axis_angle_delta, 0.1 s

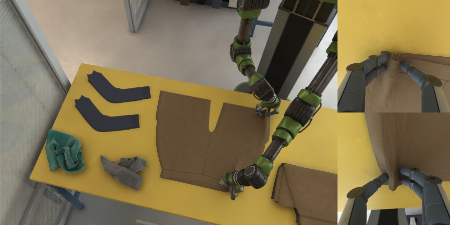R 314 55 818, 1 0 -100, 32 -95 0, 23, tips 0 -19 145, 12 21 146, -12 21 146. L 761 75 819, 0 0 -100, 31 -95 0, 25, tips 0 21 145, 12 -20 146, -12 -22 146. Base. Camera 1233 85 2328, -39 -27 -88, -53 85 -3

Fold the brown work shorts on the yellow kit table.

right position: 0.1 -0.4 -0.3; rotation: -0.28 0.93 -0.24 0.2; gripper: 1.5; thumb: 0.0 0.5 0.0; index: 0.0 -0.4 0.0; middle: 0.0 -0.4 0.0
left position: 0.1 -0.3 -0.4; rotation: 0.54 0.61 -0.58 0.1; gripper: 1.8; thumb: 0.0 -0.4 0.0; index: 0.0 0.4 0.0; middle: 0.0 0.3 0.0
base: 0.0 0.0 0.0
